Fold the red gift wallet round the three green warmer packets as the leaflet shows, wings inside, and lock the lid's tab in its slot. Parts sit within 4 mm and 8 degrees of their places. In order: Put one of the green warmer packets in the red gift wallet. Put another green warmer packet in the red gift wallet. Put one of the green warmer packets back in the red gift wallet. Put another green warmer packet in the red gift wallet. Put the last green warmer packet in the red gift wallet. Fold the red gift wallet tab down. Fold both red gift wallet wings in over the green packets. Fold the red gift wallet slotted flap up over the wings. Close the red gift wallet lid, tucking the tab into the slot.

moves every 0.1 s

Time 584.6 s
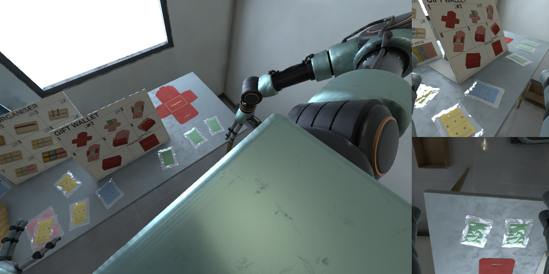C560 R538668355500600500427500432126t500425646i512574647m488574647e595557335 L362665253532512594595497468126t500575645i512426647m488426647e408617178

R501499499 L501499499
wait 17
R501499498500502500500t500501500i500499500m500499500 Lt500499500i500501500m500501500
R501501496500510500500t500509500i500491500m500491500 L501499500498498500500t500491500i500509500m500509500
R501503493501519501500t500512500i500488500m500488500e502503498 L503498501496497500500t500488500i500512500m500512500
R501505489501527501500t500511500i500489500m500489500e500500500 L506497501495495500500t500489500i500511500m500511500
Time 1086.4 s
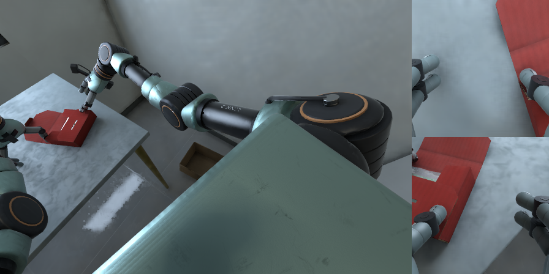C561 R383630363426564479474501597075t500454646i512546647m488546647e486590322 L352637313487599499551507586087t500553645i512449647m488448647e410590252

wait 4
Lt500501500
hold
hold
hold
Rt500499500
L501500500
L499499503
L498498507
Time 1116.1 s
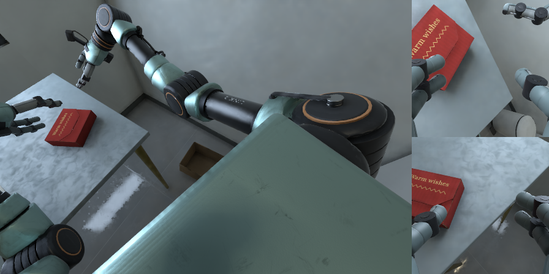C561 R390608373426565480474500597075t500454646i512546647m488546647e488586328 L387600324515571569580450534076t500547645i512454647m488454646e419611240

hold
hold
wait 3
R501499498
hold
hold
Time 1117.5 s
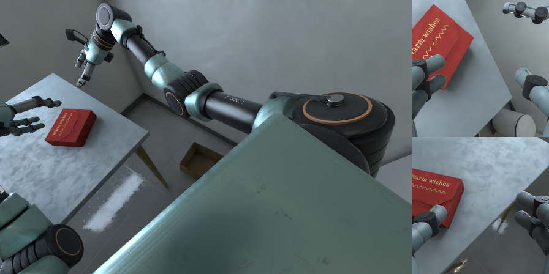C561 R390608372426565480474500597075t500454646i512546647m488546647e488586328 L388600323516571569580450533076t500547645i512454647m488454646e419611240

done
